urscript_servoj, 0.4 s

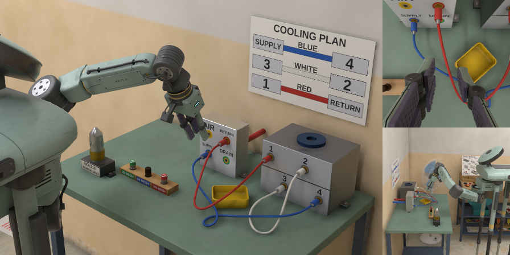R joints -45 110 60 111 -96 -98 -66, 694 -122 199, 43 -6 -90, -10 -100 2, 30. Torso joints 582. Base. Camera -546 -1005 917, 73 54 -42, 59 -81 0
servoj([-0.7798, 1.9134, 1.0447, 1.9439, -1.6841, -1.7119, -1.1569])
rq_move(192)
set_torso([0.582])
set_base([0.000, 0.000, 0.0000])

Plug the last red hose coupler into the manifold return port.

servoj([-0.8072, 1.9677, 0.9563, 2.0759, -1.7353, -1.7345, -1.2851])
